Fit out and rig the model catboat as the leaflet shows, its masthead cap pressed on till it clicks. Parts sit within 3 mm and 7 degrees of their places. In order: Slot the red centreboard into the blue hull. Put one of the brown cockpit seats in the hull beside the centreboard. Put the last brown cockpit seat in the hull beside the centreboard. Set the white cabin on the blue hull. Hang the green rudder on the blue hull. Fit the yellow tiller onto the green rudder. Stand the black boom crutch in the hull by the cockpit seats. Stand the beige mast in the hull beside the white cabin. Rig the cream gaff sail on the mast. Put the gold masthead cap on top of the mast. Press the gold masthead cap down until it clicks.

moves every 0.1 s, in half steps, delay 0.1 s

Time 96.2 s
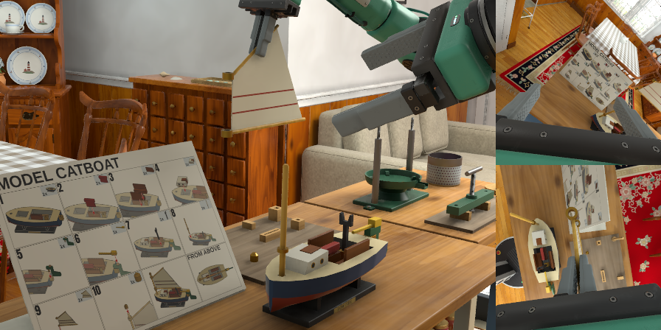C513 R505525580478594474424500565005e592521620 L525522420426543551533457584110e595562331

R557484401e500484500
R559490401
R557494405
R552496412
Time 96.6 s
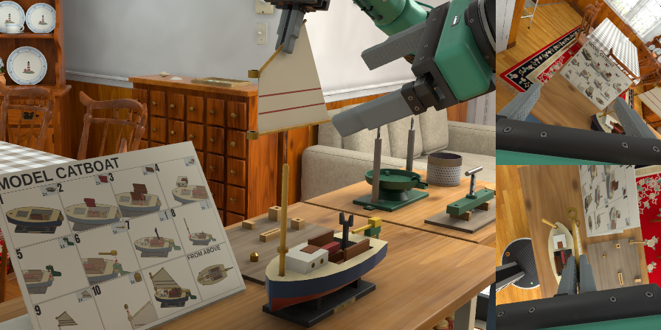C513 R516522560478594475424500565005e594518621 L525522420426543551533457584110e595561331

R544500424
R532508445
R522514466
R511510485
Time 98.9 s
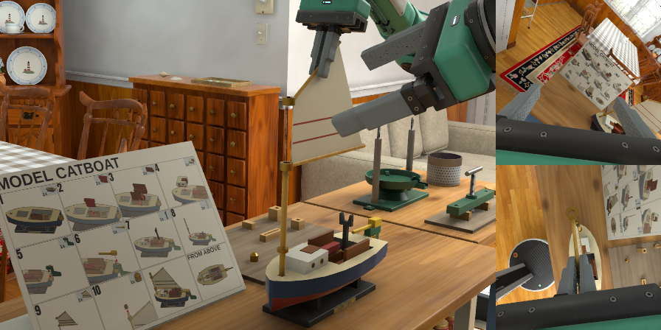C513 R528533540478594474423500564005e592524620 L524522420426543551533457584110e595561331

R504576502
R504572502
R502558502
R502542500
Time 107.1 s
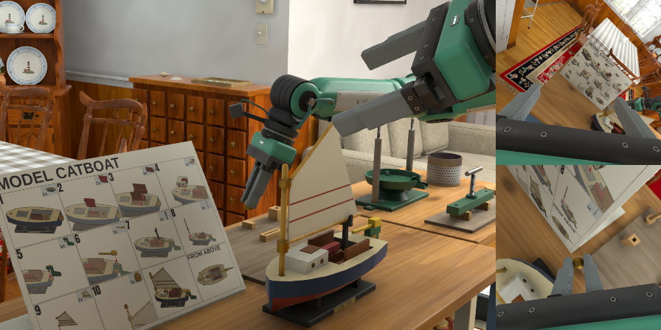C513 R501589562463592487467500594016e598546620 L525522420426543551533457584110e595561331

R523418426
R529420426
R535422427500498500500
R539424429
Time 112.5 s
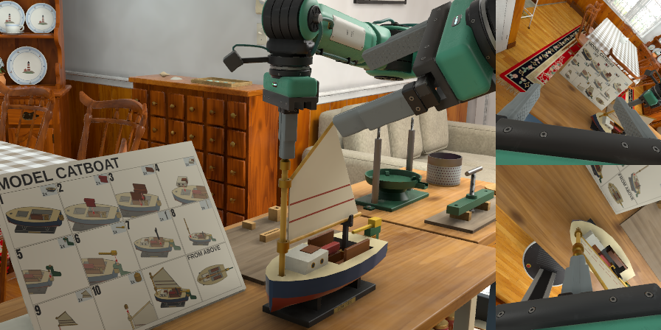C513 R515562526500600500467500594000e571523599 L525522420426543551533457584110e594561331

hold
R502514504
R502524504
R504534502
R504540502
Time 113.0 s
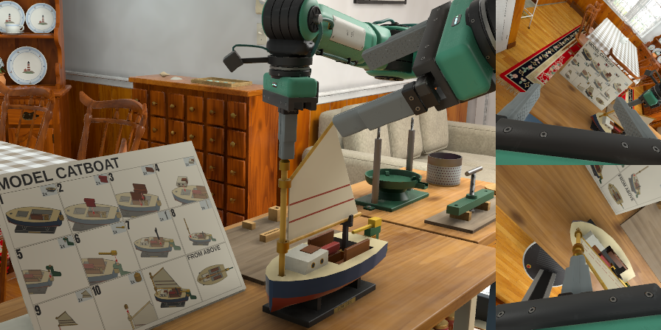C513 R515562526500600500467500594000e571524599 L525522420426543551533457584110e594561331

R502542504
hold
hold
hold
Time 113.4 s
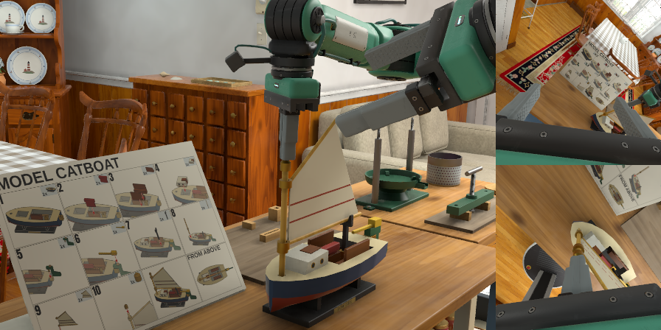C513 R515562525499600499467500594000e571524599 L525522419426543551533457584110e594561331

hold
R502522504
R504500504500500498500
R506464506498500506500
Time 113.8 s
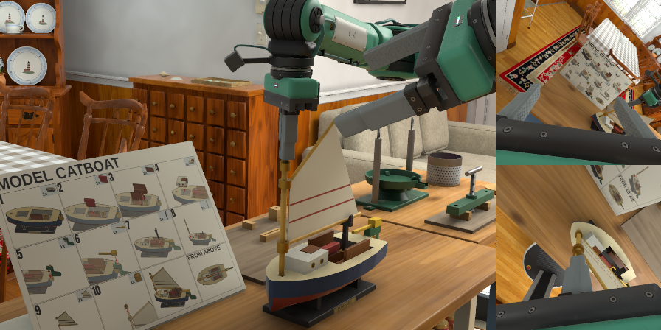C513 R515562526499600500467500594000e571524599 L525522420426543551533457584110e594561331

R516428505495500516530
R536412505490500527500
R555424506488500533540
R567448507489500535539
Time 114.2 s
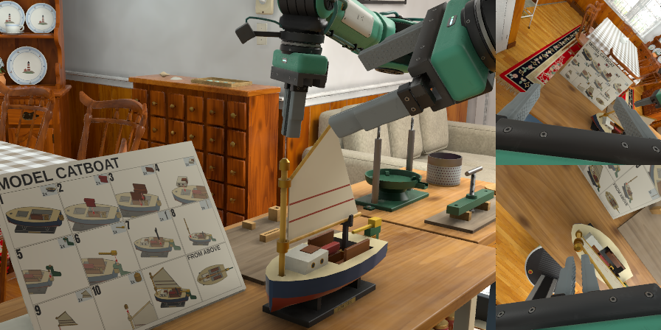C513 R518551526489599496467500594021e574519604 L524522420426543551533457584110e594561331

R571466505488500531500
R560476502490498523500
R542476501495500514500
R524484500498500506500
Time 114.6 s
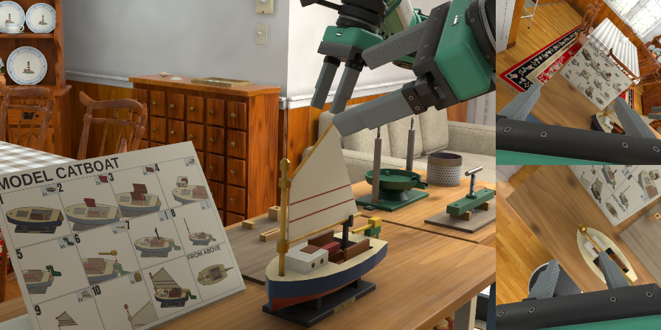C513 R531542527467594489467500594060e585519614 L525522420426543551533457584110e594561331

R510494499
hold
hold
hold
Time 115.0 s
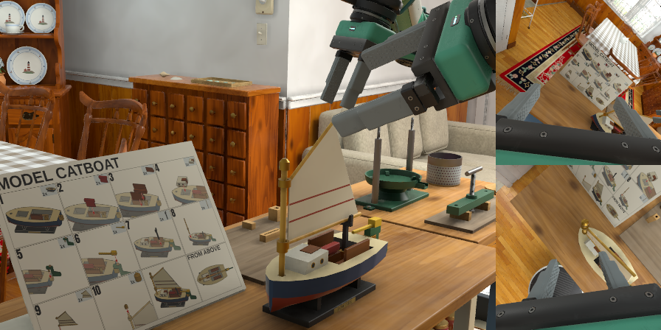C513 R534540527464593488467500594060e586518615 L524522420426543551533457584110e594561331

hold
hold
hold
hold
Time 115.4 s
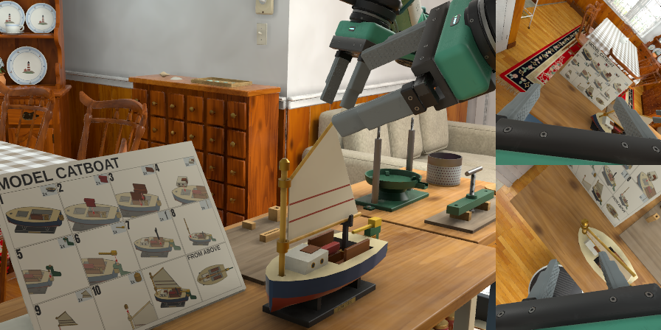C513 R534540527465593488467500594060e586518615 L525522420426543551533457584110e594561331

hold
hold
hold
hold
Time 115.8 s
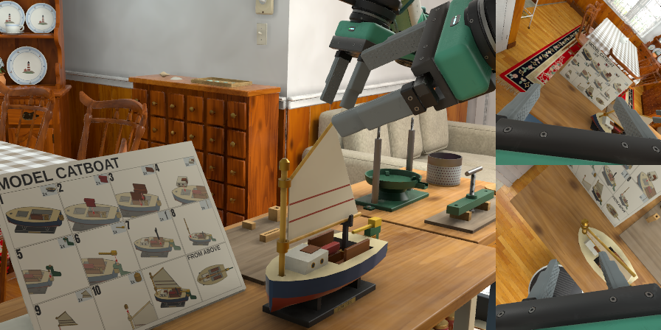C513 R534540527465593488467500594060e586518615 L524522420426543551533457584110e594561331

done
